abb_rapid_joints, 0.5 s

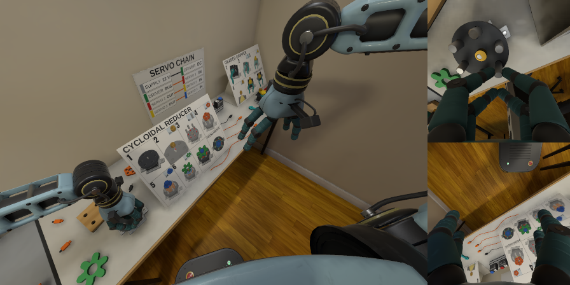R joints -5 134 27 127 -44 77 135, 344 -224 350, 0 0 -100, 0 100 0, 112, tips 19 -66 131, 19 66 131, -19 66 131, -19 -66 131. L joints 78 63 -100 128 -97 81 -20, 317 203 96, -17 -1 -98, 7 -100 0, 8, tips 19 11 131, 19 -13 131, -19 -8 131, -19 5 131. Torso joints 732. Base. Camera 128 -20 629, 63 -17 -76, -26 -96 0
T_ROB_R: MoveAbsJ [-5.3,134.5,27.4,126.7,-43.6,77.1,134.6], vmax, fine, tool0;
T_ROB_R: g_MoveTo 111.7;
T_ROB_R: Set_thumb [18.6,-65.8,131.2];
T_ROB_R: Set_index [18.6,65.7,131.2];
T_ROB_R: Set_middle [-18.6,65.7,131.2];
T_ROB_R: Set_ring [-18.6,-65.7,131.2];
T_ROB_L: MoveAbsJ [78.4,63.1,-99.6,128.4,-97.3,81.3,-20.2], vmax, fine, tool0;
T_ROB_L: g_MoveTo 8.0;
T_ROB_L: Set_thumb [18.5,11.5,131.1];
T_ROB_L: Set_index [18.6,-12.7,131.3];
T_ROB_L: Set_middle [-18.6,-7.8,130.6];
T_ROB_L: Set_ring [-18.6,5.0,130.9];
Set_torso [732.1];
Set_base [0.0,0.0,0.0];

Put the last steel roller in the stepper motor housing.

T_ROB_L: MoveAbsJ [77.1,62.6,-100.3,127.6,-98.9,80.0,-20.3], vmax, fine, tool0;
T_ROB_L: g_MoveTo 0.0;
T_ROB_L: Set_thumb [18.5,8.4,129.4];
T_ROB_L: Set_index [18.6,-6.8,128.8];
T_ROB_L: Set_middle [-18.6,-3.1,128.9];
T_ROB_L: Set_ring [-18.6,1.0,128.7];
Set_base [0.1,0.0,0.0];
